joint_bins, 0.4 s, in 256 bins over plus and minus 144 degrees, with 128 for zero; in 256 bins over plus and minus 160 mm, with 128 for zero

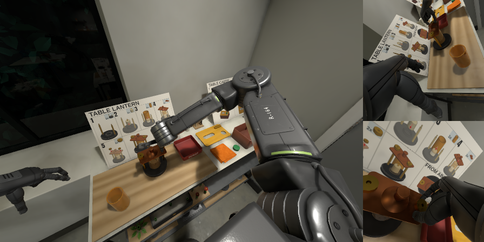R joints 109 38 -123 123 53 -72 111, 486 -135 134, -1 2 -100, 97 -25 -2, 15, tips 14 20 104, 14 58 105, 6 38 53, -8 36 47, -18 35 43. L joints 119 76 -120 121 107 -50 -20, 439 235 206, 0 0 -100, -53 85 0, 81, tips 13 11 103, 20 -89 104, 5 -90 105, -9 -34 55, -18 -33 50. Torso joints 770. Base. Camera 128 -41 591, 67 -37 -64, -49 -87 0

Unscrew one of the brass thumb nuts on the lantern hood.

136 111 118 115 156 126 155 48 128 128 128 127 129 128 128 128 128 128 128 128 128 128 128 128 128 128 128 128 128 128 255 128 128 128 128 128 128 128 128 128 128 128 128 128 128 128 128 128 128 128
